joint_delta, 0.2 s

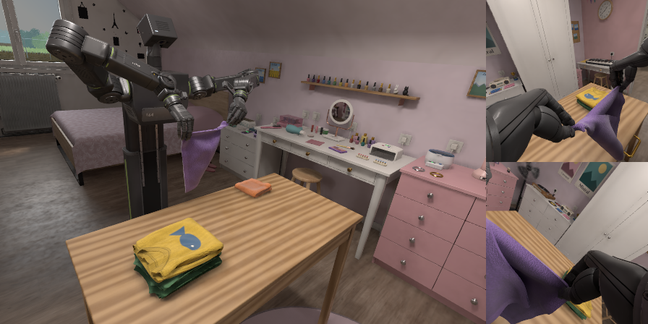R joints 131 34 -121 132 66 -61 102, 451 -61 1106, 7 8 -99, 99 8 7, 0, tips 10 29 105, 14 42 105, 3 42 108, -11 39 102, -24 40 92. L joints 130 73 -123 132 93 -35 52, 433 140 1140, -8 -54 -84, -95 30 -10, 1, tips 7 -30 105, 15 -42 105, 4 -44 107, -11 -38 102, -23 -40 92. Torso joints 764. Base. Camera 1243 -529 1387, -67 64 -37, 66 74 8

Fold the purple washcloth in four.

R522479505515526453519501t505521492i502489495m501491495r500500500l500501500 L486524486532390521629499t507478492i501511495m500508496r500500500l500499500 B500500500
